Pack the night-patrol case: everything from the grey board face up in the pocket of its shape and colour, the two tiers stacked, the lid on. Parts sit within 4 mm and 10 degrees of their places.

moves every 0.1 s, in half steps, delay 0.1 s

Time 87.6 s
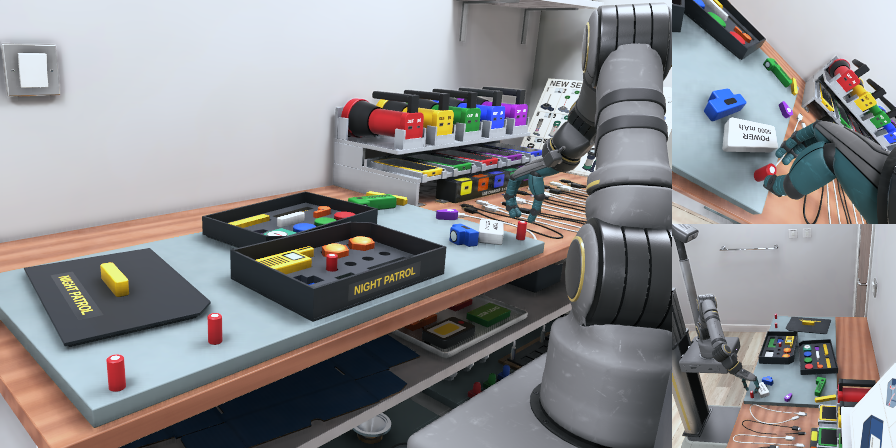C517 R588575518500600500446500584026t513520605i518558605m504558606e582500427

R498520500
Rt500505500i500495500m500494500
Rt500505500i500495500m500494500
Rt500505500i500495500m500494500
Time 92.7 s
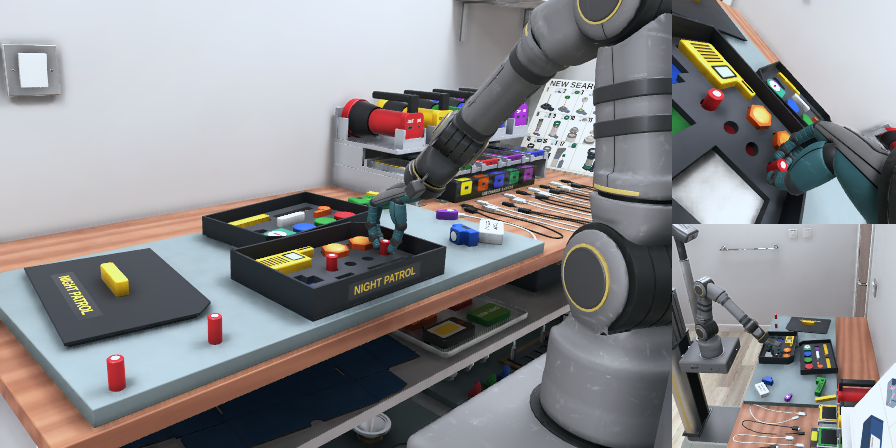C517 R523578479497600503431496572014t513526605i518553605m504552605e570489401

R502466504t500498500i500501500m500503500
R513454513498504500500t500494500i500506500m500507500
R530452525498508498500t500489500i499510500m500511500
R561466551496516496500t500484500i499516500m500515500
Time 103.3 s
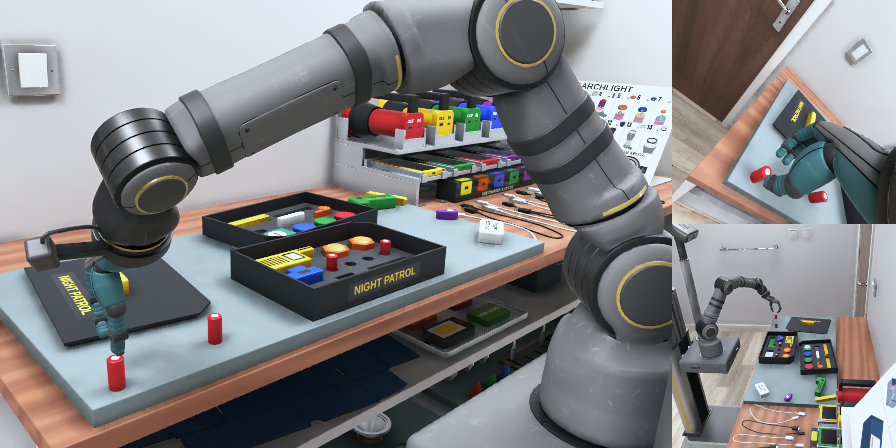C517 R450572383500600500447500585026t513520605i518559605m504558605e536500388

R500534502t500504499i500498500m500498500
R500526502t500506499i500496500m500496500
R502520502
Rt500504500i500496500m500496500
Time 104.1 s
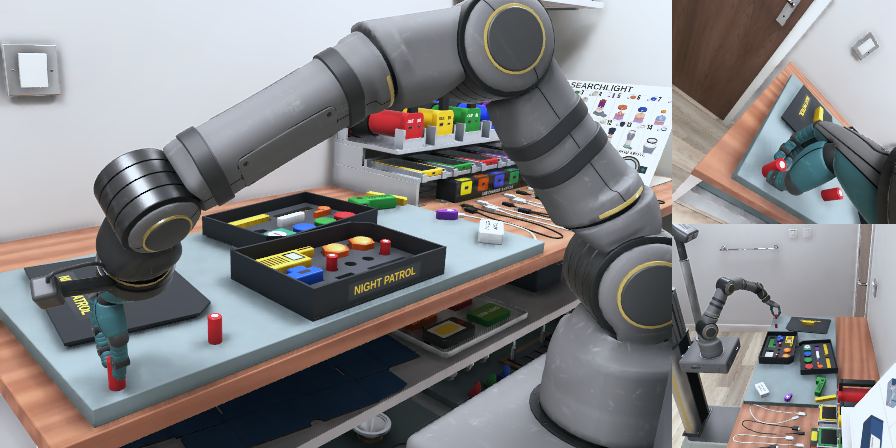C517 R450579383500600500447500585013t513526604i518553605m504551605e534501388

R507466511i500501500m500495500
R521442532498502500500t500501500i500499500m499500500
R539426557498506500500t500507498i500495499m500500499
R562434589500510500500m500500499
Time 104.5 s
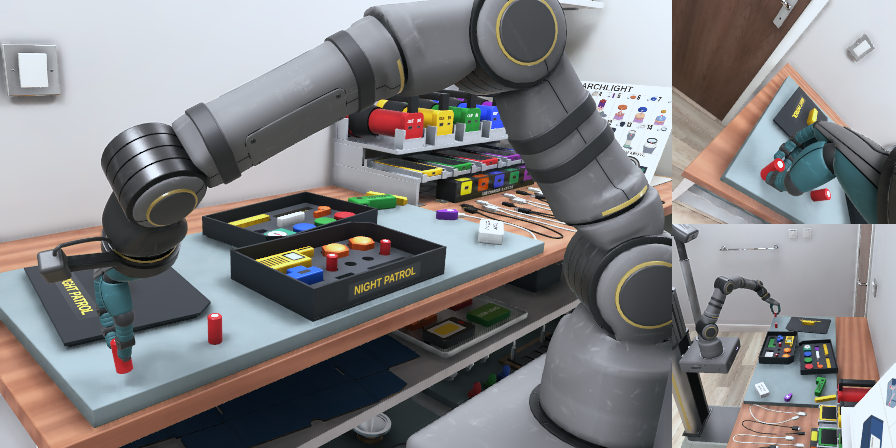C517 R452572386500600500447500585013t513526605i518553605m503549605e537499389

R581454613500514500500t501508498i500495498
R592478628500514500500i500494498m500498499
R594490634500516500500t501508498
R597498636500516498500t501509497i499493498m500497499
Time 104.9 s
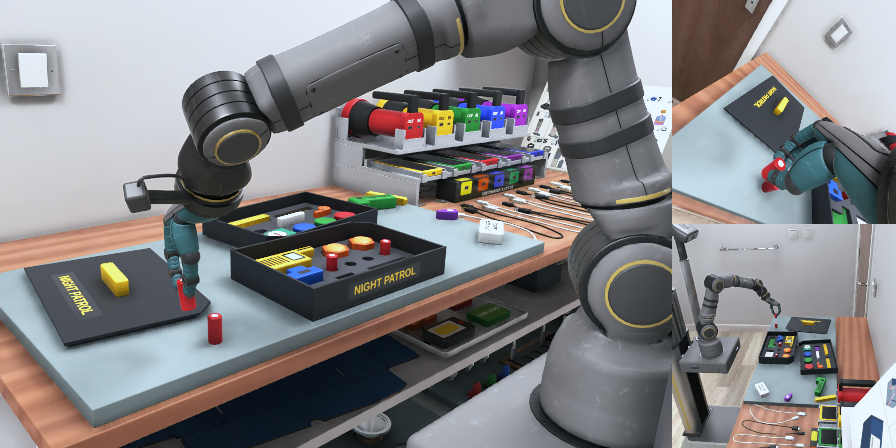C517 R465565405499600500453500589010t512528604i518551605m503549605e552492392

R597500636502516498500t501510497
R597500636500516498500
R595498636500516500500t502509497
R595498636500516500500
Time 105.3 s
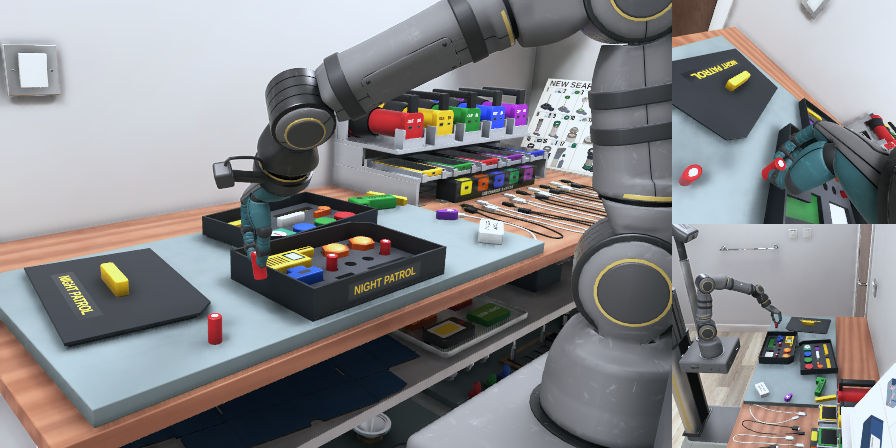C517 R482565428500600500462500593009t512528604i517551605m503549605e565488392

R595500636502516500500
R594500634502516500500
R592504628500514500500
R580516611500512498500
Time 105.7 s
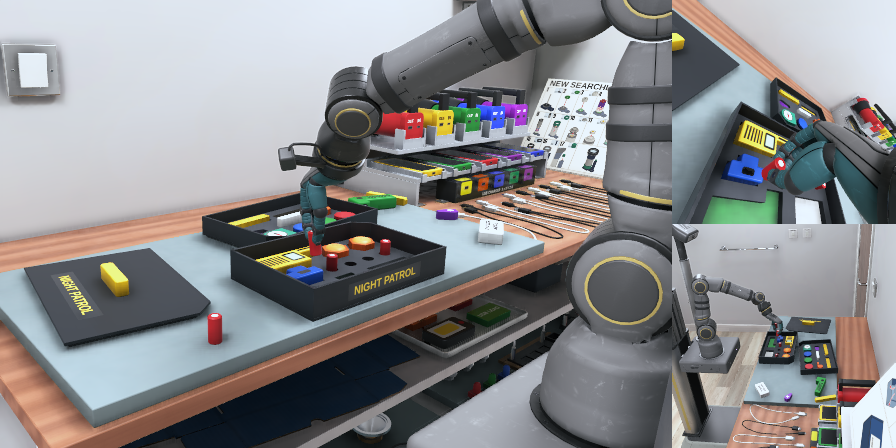C517 R498565452499600500471500596009t513528604i517552605m503548605e571487391

R564534589500510498500
R539544559
R521546532502504500500
R507530513
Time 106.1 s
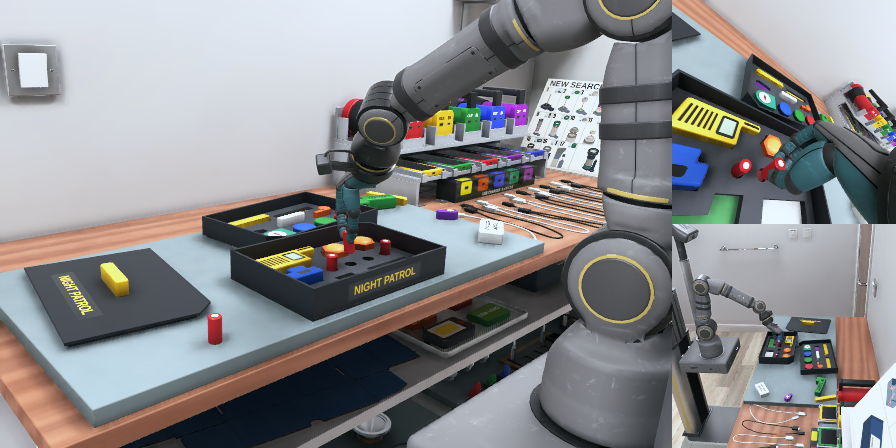C517 R508570466500600500476501597009t513528604i517552605m503548605e570488394

hold
hold
R500500500
hold
R500500500500500502500
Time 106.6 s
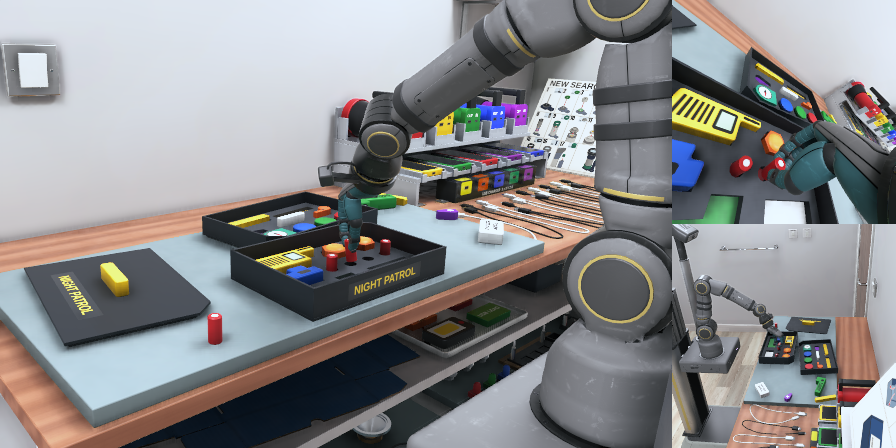C517 R509573467500600500477500597009t513528604i517552605m503548605e568488396

R504498500507500515500
R508498499514502527500
R508498497512500525500
R504502496
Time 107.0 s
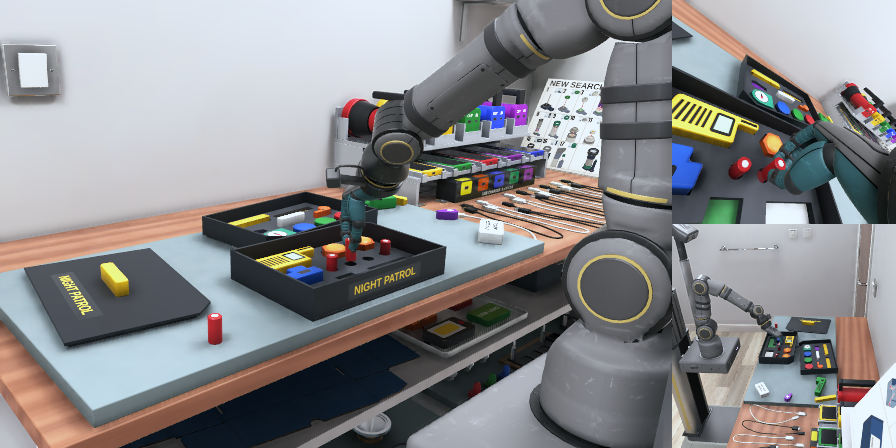C517 R510573467491599506478492597009t513528604i517552605m503548605e570488394

R500506498t500509498i500492498
R500510500500500502500
R500512502
R500512502
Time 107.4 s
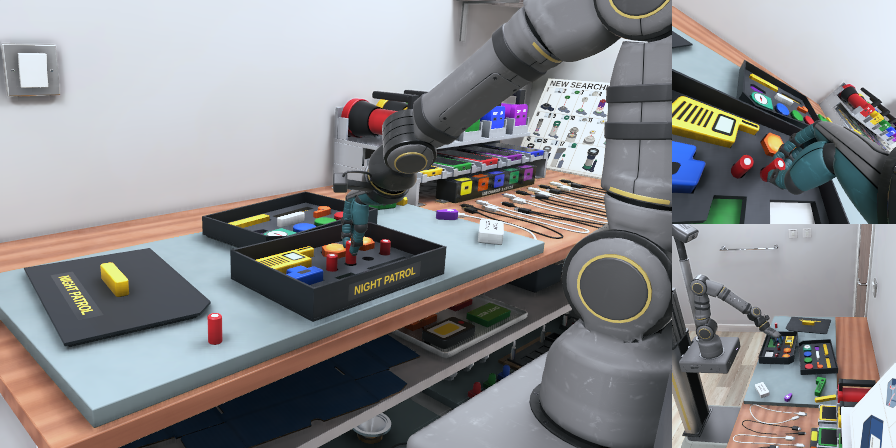C517 R510574466487599507478490597009t512528604i518551605m503548605e572487393

R500512502
R500510502
R500510502
R500510502
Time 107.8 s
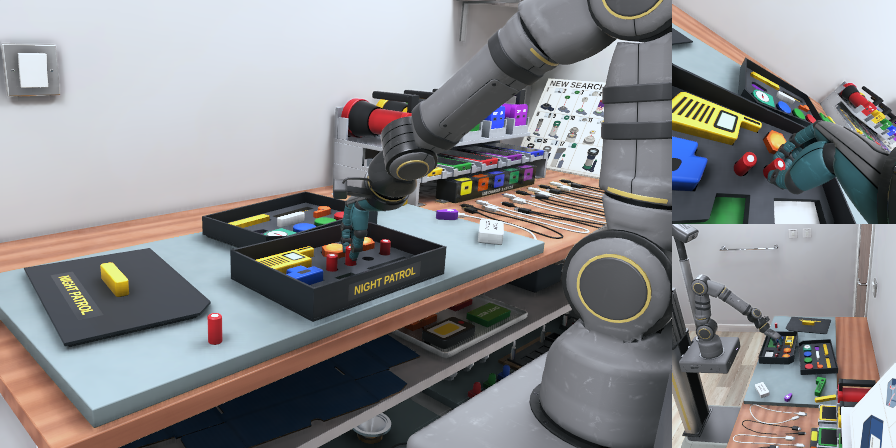C517 R509576467486599507478490597009t512528604i518551605m503548605e571488394

R500510500
hold
Rt502510497
hold
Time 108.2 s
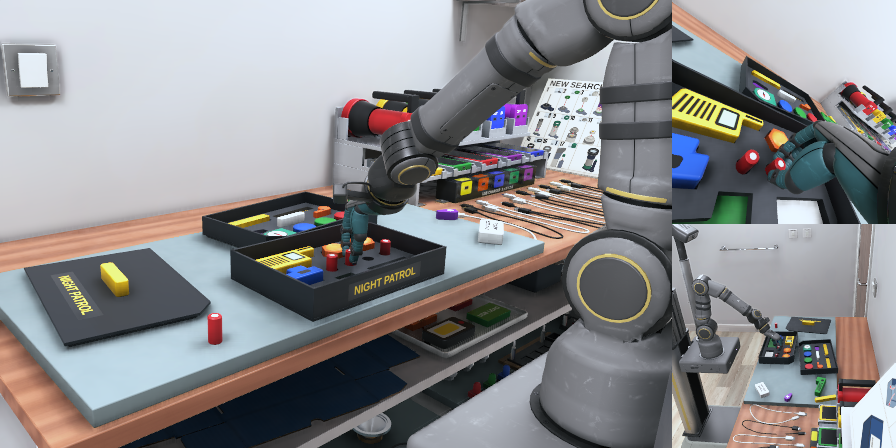C517 R509577466486599507478490597009t512528604i518551605m503548605e570488395

hold
R500500502t501506498i499496498m500499499
Rt500501500i500499500m500499500
Rt500499500i500501500m500501500
Rt500498500i500501500m500502500
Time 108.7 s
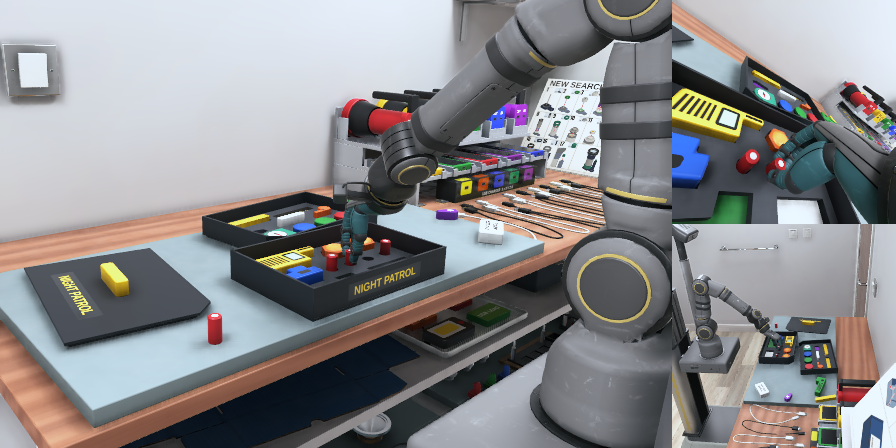C517 R509577466486599507478490597011t512527604i518552606m503549605e570488395

Rt500498500i500502500m500503500
R500498502t500501500i500499500m500500499
R500484500t500496500i500504500m500504500
R498468496500498500500t500494500i500505500m500507500
R486456481500496498500t501494500
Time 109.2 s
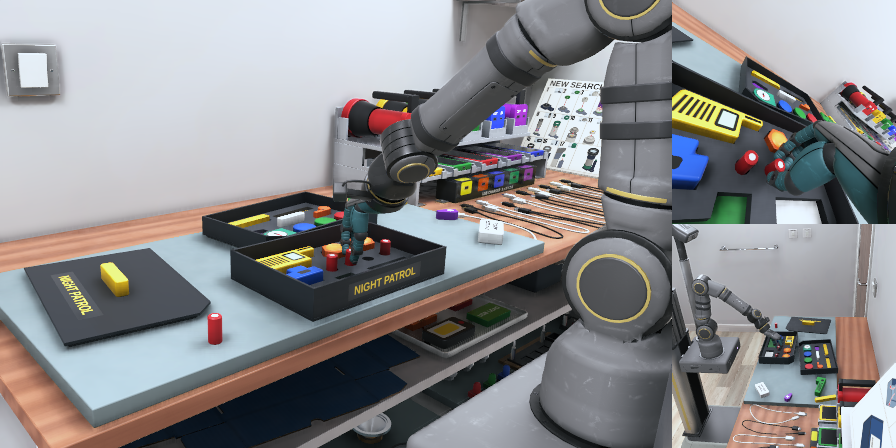C517 R509576466486599507478490597016t512525605i518554606m503552604e570488394

R470454461498492496500
R447466428497488494500
R427482400495484492500
R413496379497480492500
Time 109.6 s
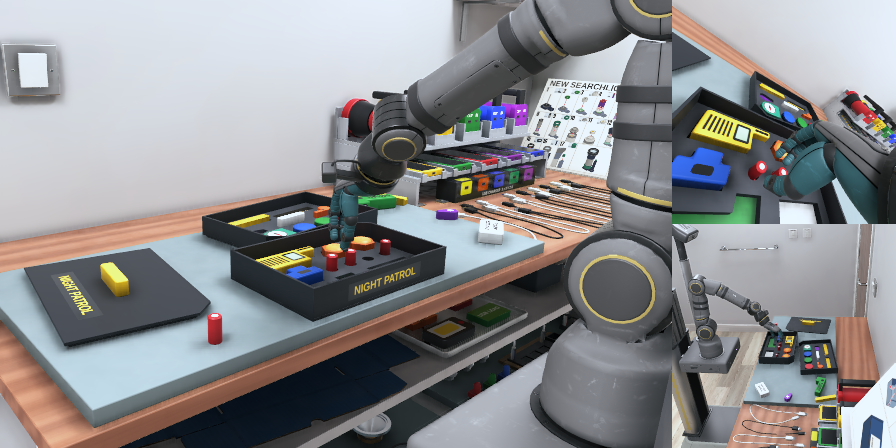C517 R504569458488599505473492596025t513520604i518558606m503558605e574487391

R406500372495478490500
R404500368495478490500
R406500366495478490500
R406500366497478492500
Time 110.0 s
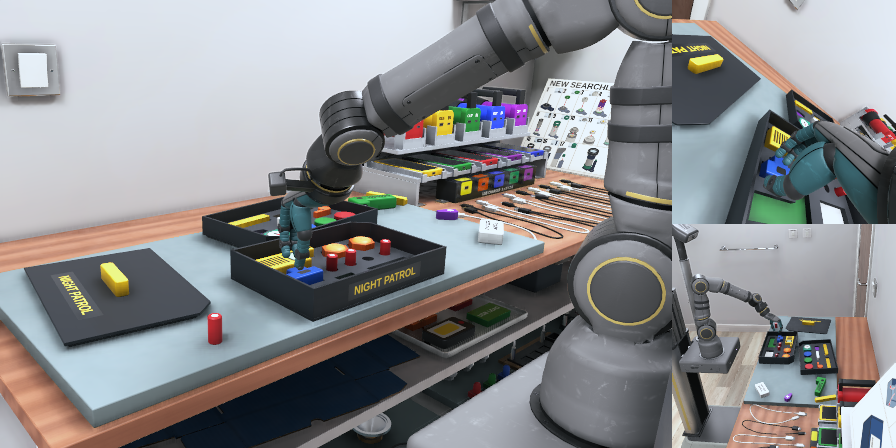C517 R488569436494600502460495592026t513520604i518558606m503558605e571487390

R410500372497478492500
R420500389497480492500
R436500411497484494500
R459506445498490496500
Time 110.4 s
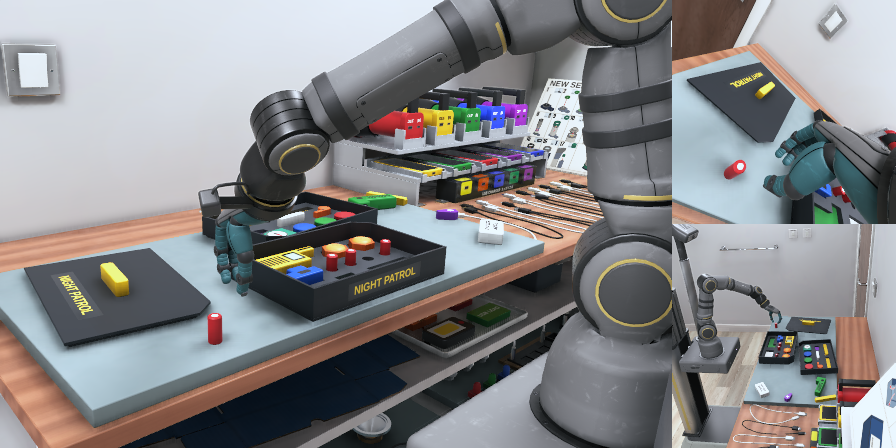C517 R473569414499600501449499586026t513520604i518558606m503558605e562489392

R479510472
R493510493
hold
R500502502
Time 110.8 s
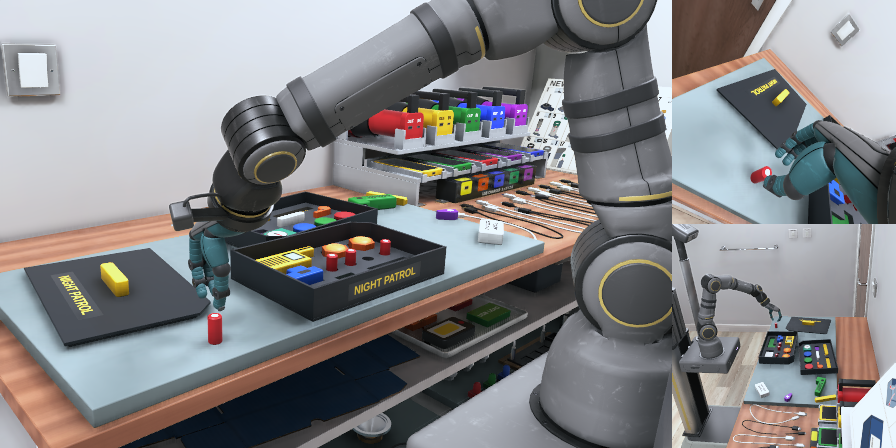C517 R469570408500600500446500584026t513520604i518558606m503558605e556490392

hold
hold
R502514504
R504528504
R504536504
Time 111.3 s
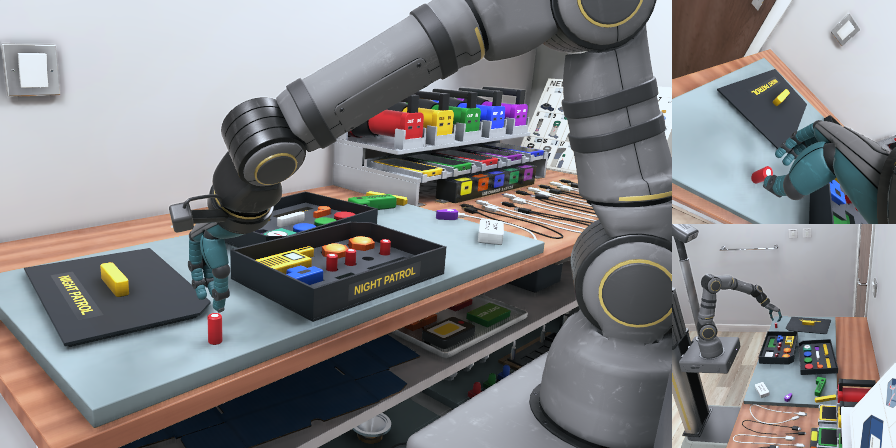C517 R469571408500600500447500585026t513520604i518558606m503558605e556490392

R502534504t500503500i500496500m500498501
R500526504t500506500i500494500m500496501
R500520502i500494500
Rt500505500i500494500m500494500
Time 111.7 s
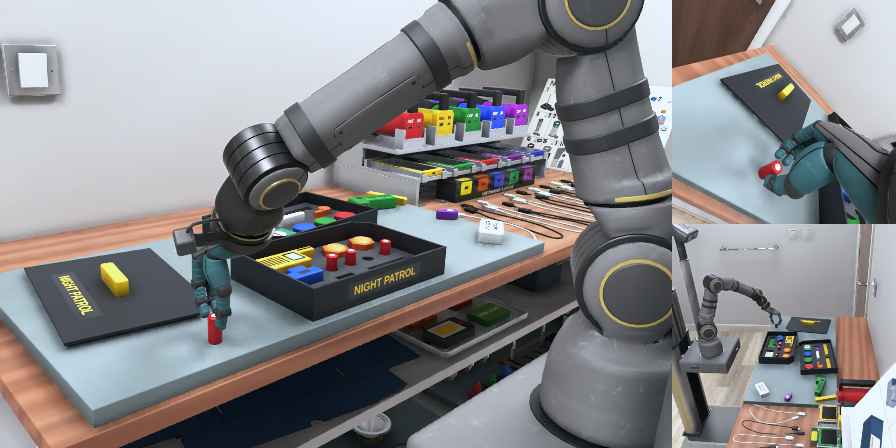C517 R469577409500600500447500585022t513522605i518555606m503556606e554491393

Rt500504500i500494500m500494500
Rt500504500i500493500m500494500
R502498504t500499500i500499500m500494500
R507486509t500499500i499499499m501494500
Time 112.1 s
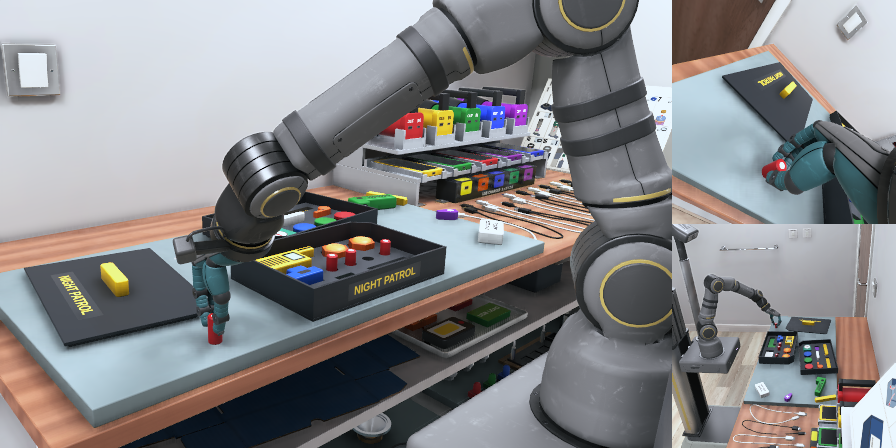C517 R469578409500600500447500585012t513526605i518550606m503550606e553491393

R514468521500502500500t500504499i499494498m501498499
R532440545500506500500t501510498i499492498
R553424574500512500500t501513497i500492498
R576434604500516500500m500499499
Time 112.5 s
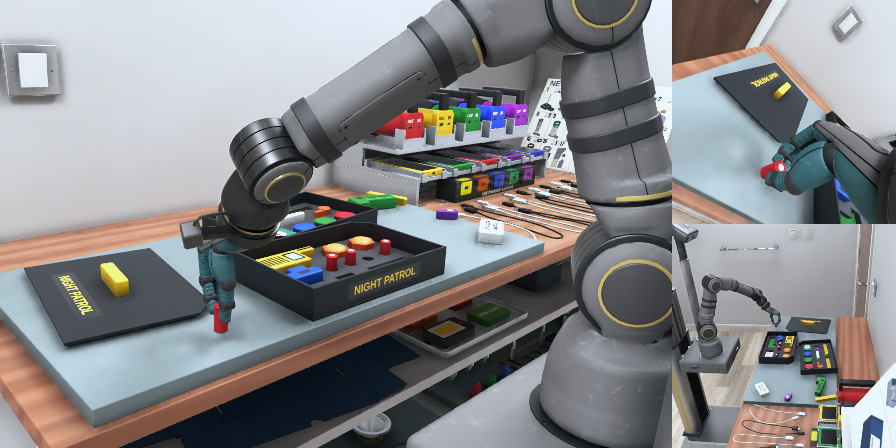C517 R471574412500600500447500585011t513525605i518548606m504547606e557490393

R590456624500518500500i499491497m500497498
R596482634500520500500t501512496m500496498
R599492638500520500500t501513496i499490497
R601498637500520498500
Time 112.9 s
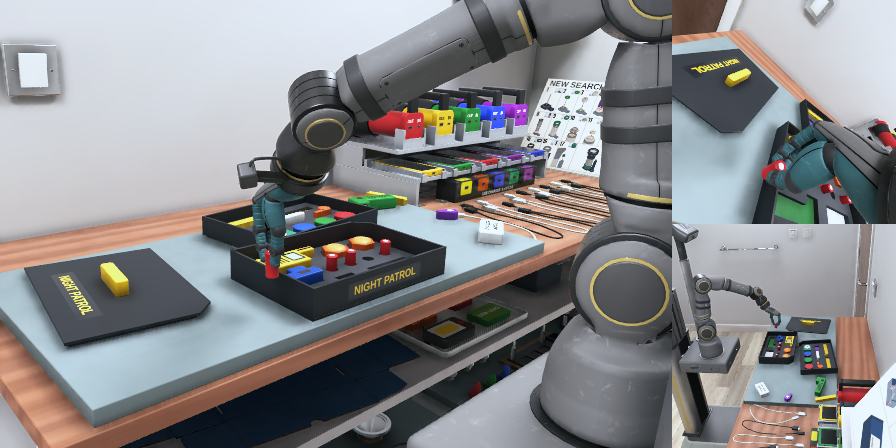C517 R485565431499600500456500590010t512526605i518549606m504548605e569488390

R601500637500520498500
R599500636500520498500t502513496i499490496
R596502632500520500500
R583516617502518500500
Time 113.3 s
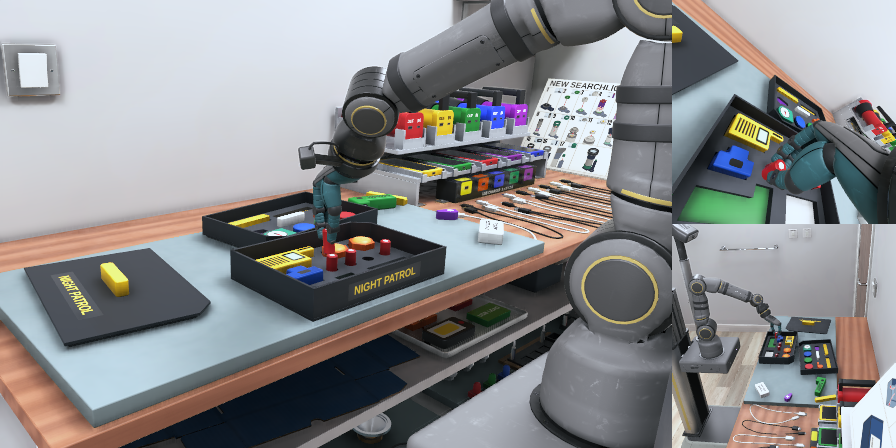C517 R503565455500600499467501595009t512527605i519548606m504548605e573487390

R567534594502514500500
R542546561502510500500
R523546532
R509530513
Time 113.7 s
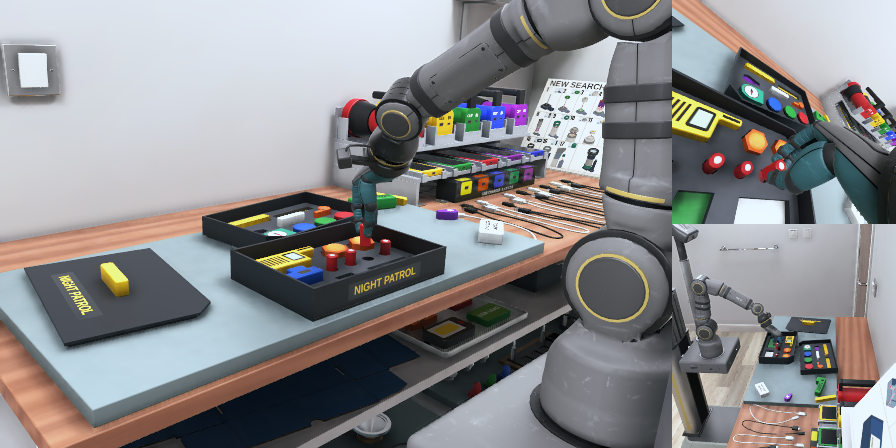C517 R515569472500600500476500597009t512527605i519548606m504548605e571488395

R502516504
hold
hold
hold
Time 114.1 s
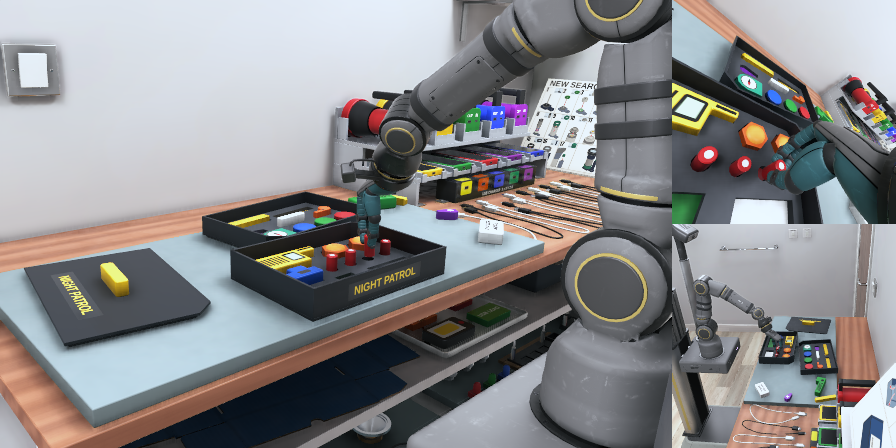C517 R516573474500600500477500597009t512527605i519548606m504548605e569488397

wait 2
R500500500500500502500
R500502502501500508500t503513496
R500504502501500512500
R500506502
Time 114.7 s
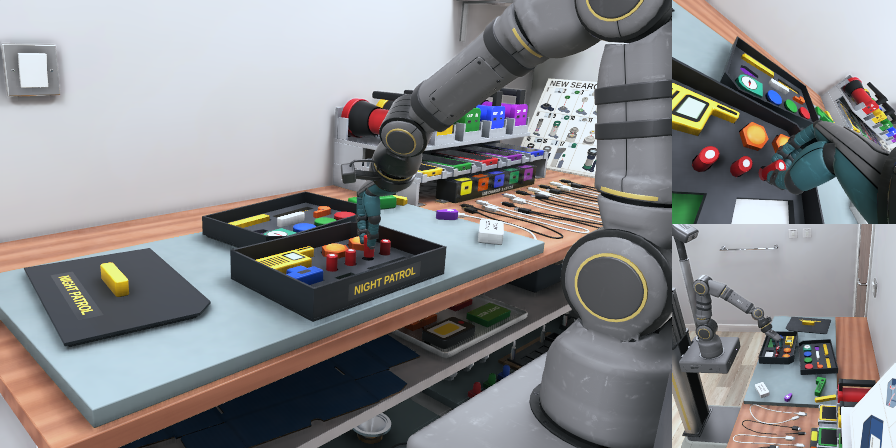C517 R516574474499600500477499597009t512527605i519548606m504548605e569488396

R502510500
R502510502
R500512502498500500500
R500510502
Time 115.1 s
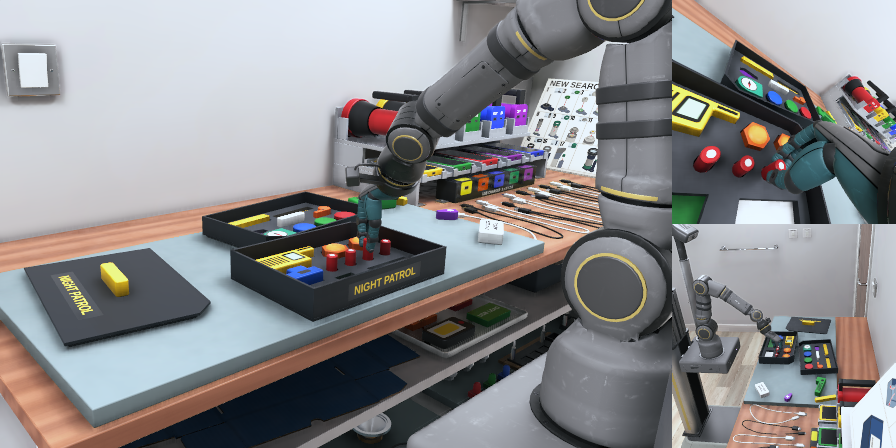C517 R516575474494600501477498597009t513527605i519548606m504548605e569488396

R500510500
R500510500
R500508500
R500506502
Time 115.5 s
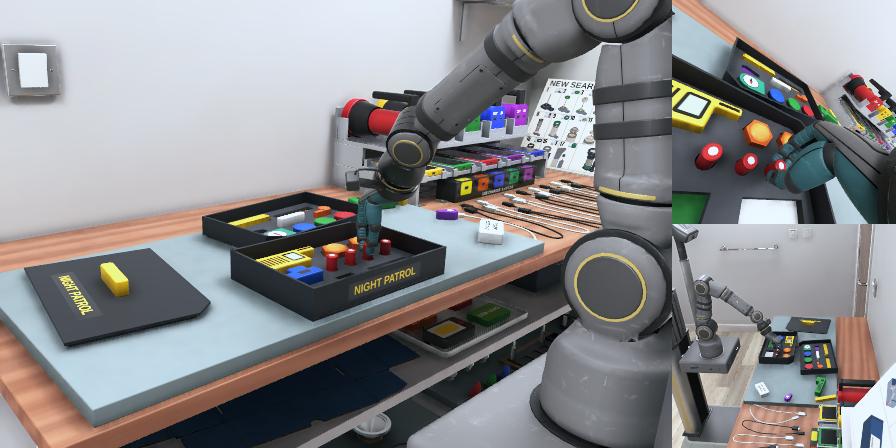C517 R516577473494600500477499597009t513527605i519548606m504548605e569488397

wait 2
R500500502t502510497i499493498m500498499
Rt501503499i500498499m500499499
Rt500499500i500501500m500501500
Rt500499500i500501500m500501500
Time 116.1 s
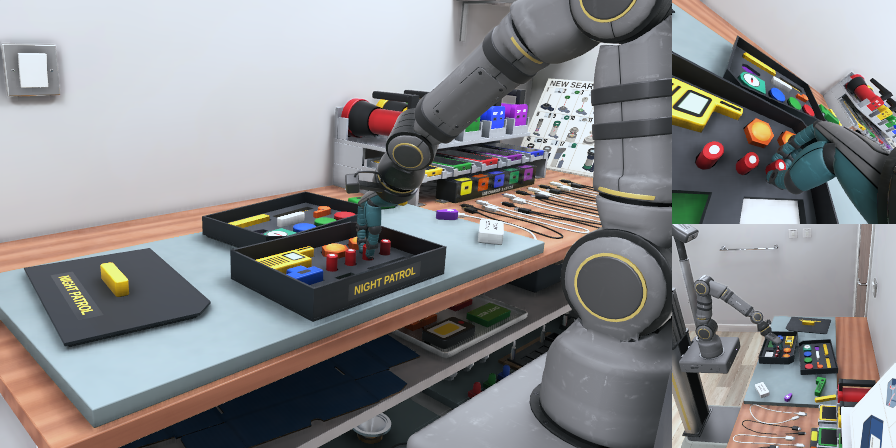C517 R516577474494600500477499597010t513526605i519549606m503548605e568488398

Rt500498500i500502500m500502500
R500496502t500498500i500502500m500503500
R500484502t500495500i500507499m500507500
R504468504t500499500i499504499m500503500
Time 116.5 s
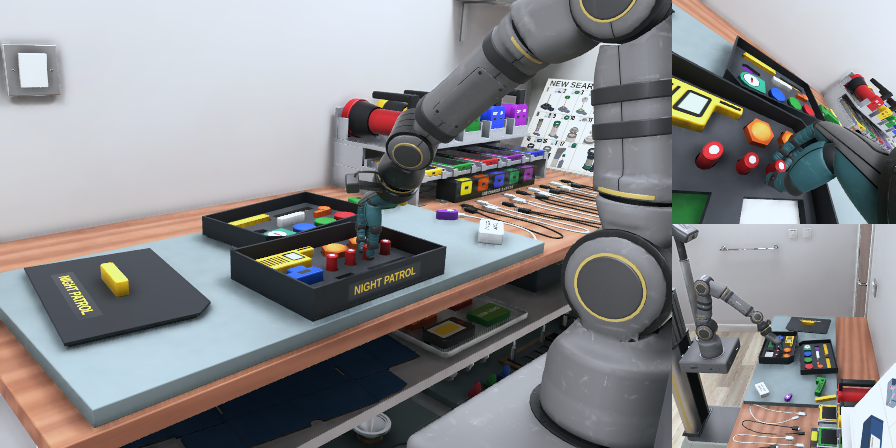C517 R516577474494600500477499597015t513524605i519551606m503551605e568488398

R522456516500504500500t500495500i499507499m500507500
R543454532500510498500t500491500i499510500m500510500
R576466559500518498500t500485500i500515500m500515500
R601484577500524496500t500482500i500517500m500516500
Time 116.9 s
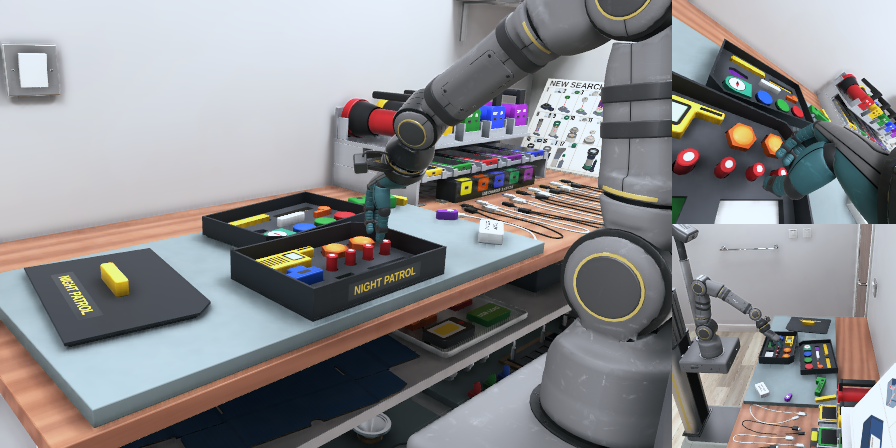C517 R520570477495600500480499598031t513517605i518561605m503560605e571488395

R623496595500528496500t500481500i500518500m500518500
R632500601500532496500t500482499i500518500m500519500
R634500602500532496500t500482495i500518497m500520498
R636500602500532496500t500488496m500515498
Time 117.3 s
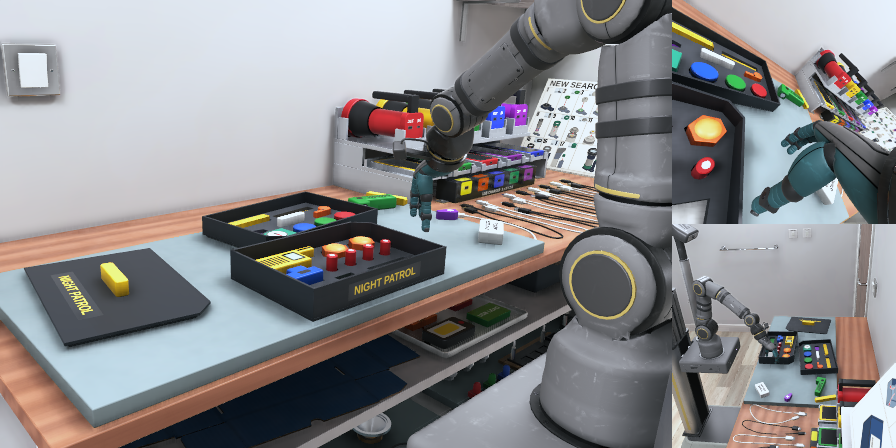C517 R541569493497600500497500600075t513495605i518583606m503582606e570488399

R634500602500532496500t500494497i500507497
R632500601500532496500m500503499
R612500586500528496500
R593502570500522496500
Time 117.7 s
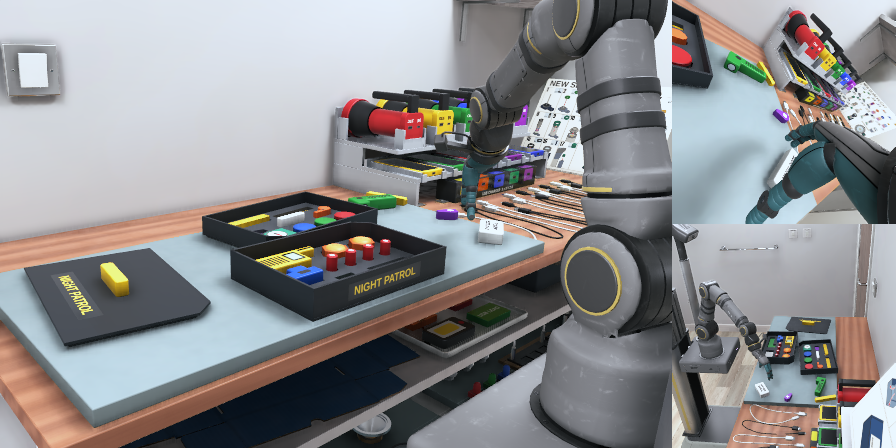C517 R564569510499600500516501599081t513486601i518592602m503593604e568491410

R558506545502514498500
R532510525
R511510509
hold
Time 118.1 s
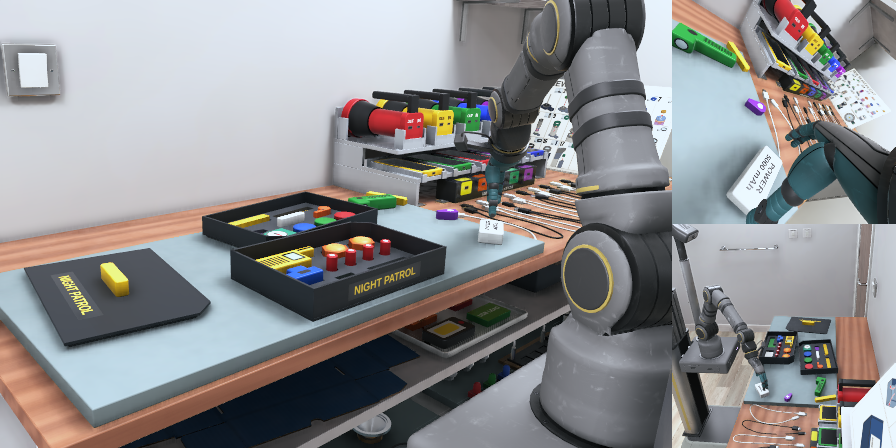C517 R574570518500600500524500597081t513487601i518593602m503593604e568495419

hold
hold
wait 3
R498500498
hold
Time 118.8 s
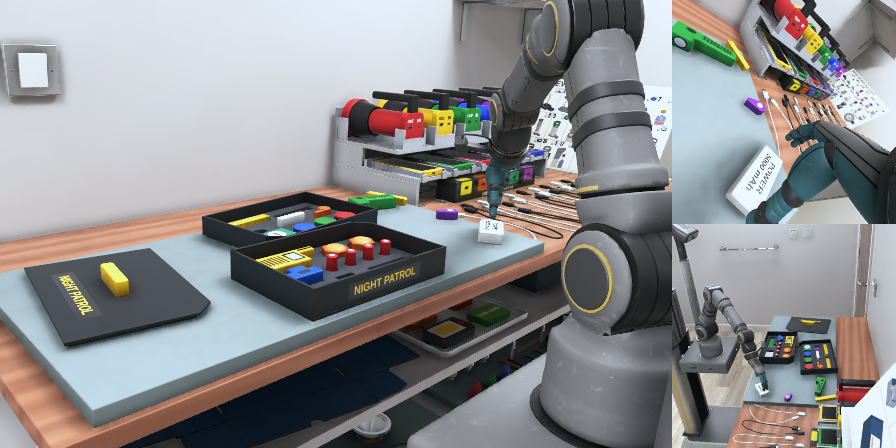C517 R574571518500600500524500597081t513486601i518593602m503593604e568495419

hold
hold
R500518502
R500534502
R500544502
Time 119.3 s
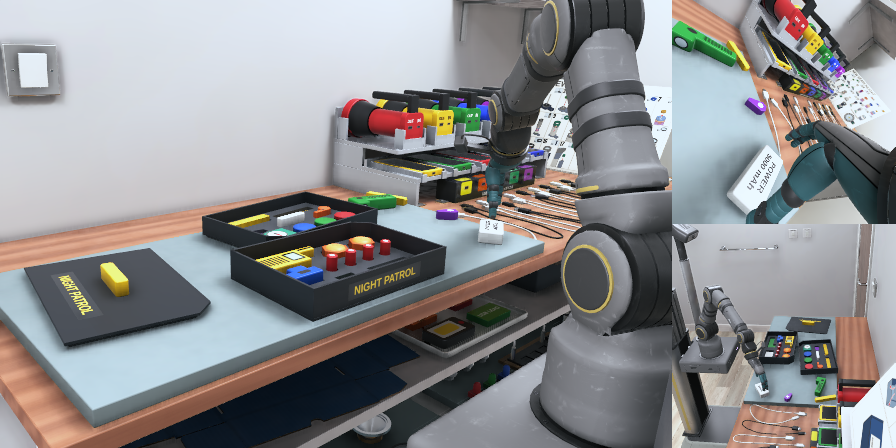C517 R574571518500600500524500597081t513486601i518593602m503593604e568495419

R500540502
R500532500
R500524500t500501501i500498501m500497501
R500514500t500503502i500496502m500495502
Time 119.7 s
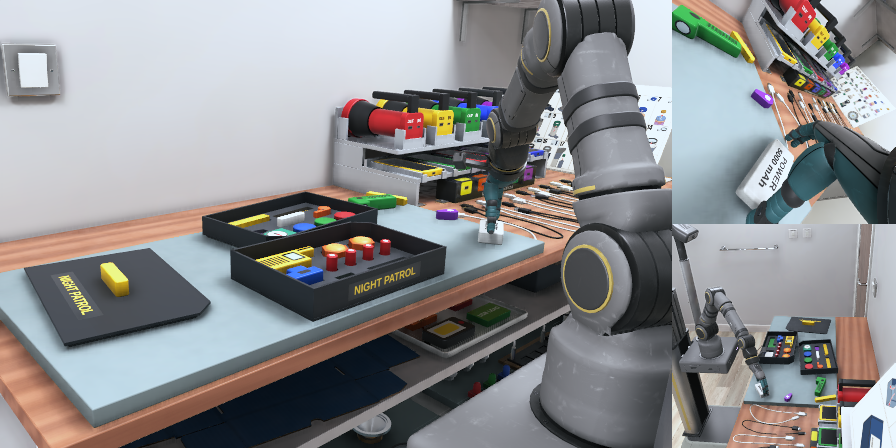C517 R574578518500600500524500597081t513486601i518593602m503593604e567496422

Rt500504502
Rt500505502i500496502m500496501
Rt500504501m500495500
Rt500503501i500497501m500495500
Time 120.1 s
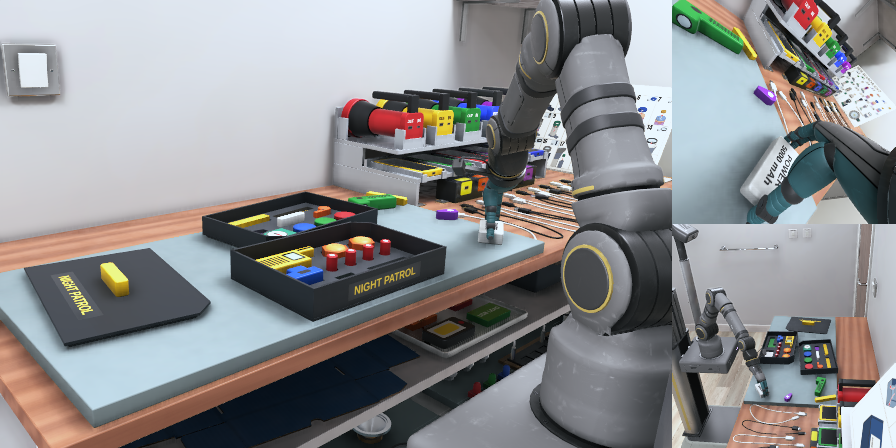C517 R574580518500600500524500597081t512489603i518589604m503588605e567497422

Ri500497501m500495500
Ri500495501m500499500
Rt500511502m500498500
Rt501518503i500493502m500496500
R498498500498502500500t501524503i499491503m500494501
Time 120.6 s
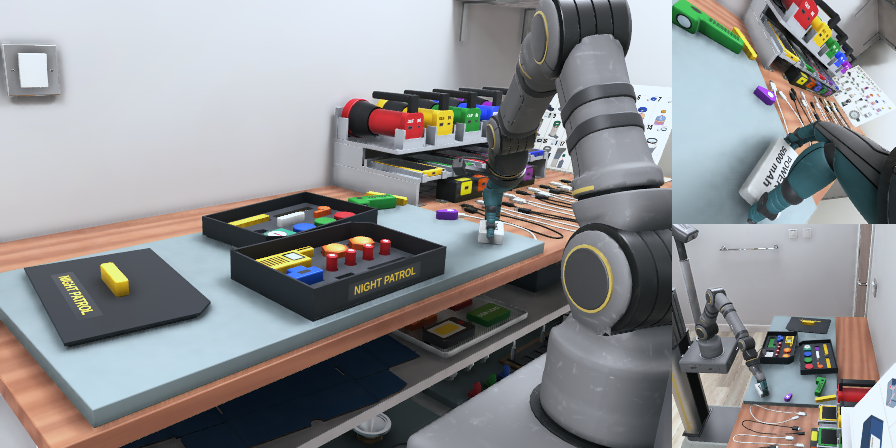C517 R574580518500600500524500597080t512492604i518585605m503585605e567497422

R493484495t500521503i499489503m500493501
R485468485500506500500t500519502i499487503m500492501
R464440461500512500500i500486503m500491500
R440424437500520500500
